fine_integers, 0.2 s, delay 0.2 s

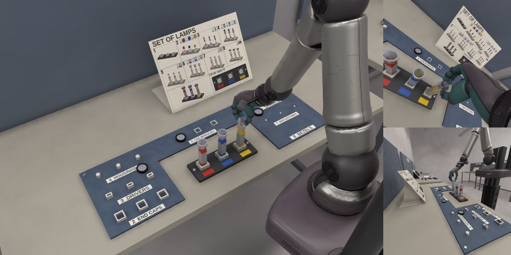R 456 -108 149, 2 -1 -100, 98 -17 2, 23, tips 15 28 124, 24 67 125, 6 65 126, -10 42 58, -21 40 53. Camera -89 574 962, 55 -46 -70, -67 -75 -3
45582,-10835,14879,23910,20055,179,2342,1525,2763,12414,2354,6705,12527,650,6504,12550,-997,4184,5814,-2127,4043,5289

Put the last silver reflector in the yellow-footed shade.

45587,-10814,14286,23901,20057,178,900,1530,3428,12254,2302,6465,12491,631,6191,12430,-1014,4213,5866,-2085,4047,5286
